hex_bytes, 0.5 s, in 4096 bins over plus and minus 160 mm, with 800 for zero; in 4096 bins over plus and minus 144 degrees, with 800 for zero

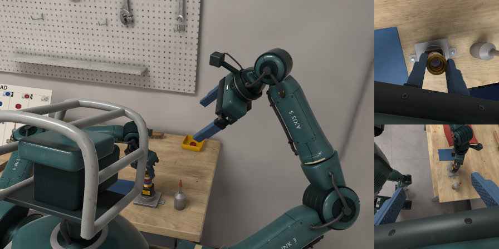R 51 321 653, -60 73 33, 14 -31 94, 110. L -115 687 922, 18 95 26, 83 -1 -55, 31. Base. Camera 811, 2 46 89, 100 -4 0

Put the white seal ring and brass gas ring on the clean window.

8008008008008008000007F57FF82E801802800A09800800800
